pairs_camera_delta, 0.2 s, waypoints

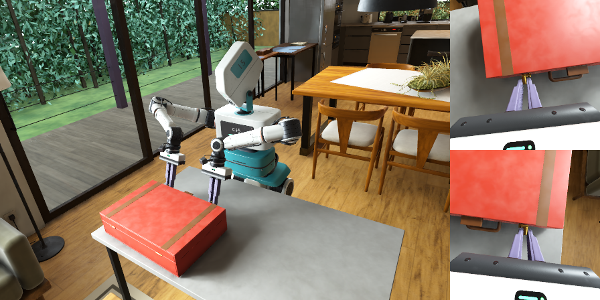R -270 171 1487, -12 97 22, -80 -23 55, 12. L -53 228 1340, -11 97 20, -81 -21 55, 12. Base. Camera 1672, -7 -89 -45

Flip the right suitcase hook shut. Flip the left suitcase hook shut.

R: position x=+4 y=+4 z=-1 rotation rx=-0.3 ry=+0.2 rz=-0.4 grip=-3 | L: position x=-3 y=+1 z=+4 rotation rx=+0.4 ry=+0.2 rz=+0.3 grip=-3 | base forward=+0 left=+0 turn_left=+0.0
